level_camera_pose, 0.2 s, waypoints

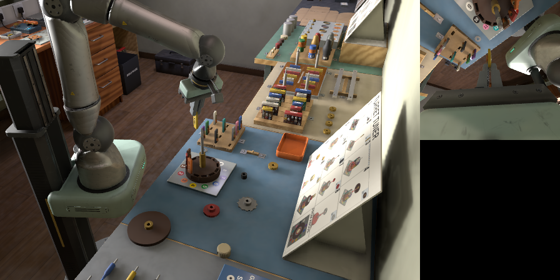R -47 519 909, -19 93 32, -86 1 -52, 5. Base. Camera 703, 0 57 82, 100 1 0
R488630477481593532414501448005 B500500500

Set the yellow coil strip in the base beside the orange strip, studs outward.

R484629464474593526429500430000
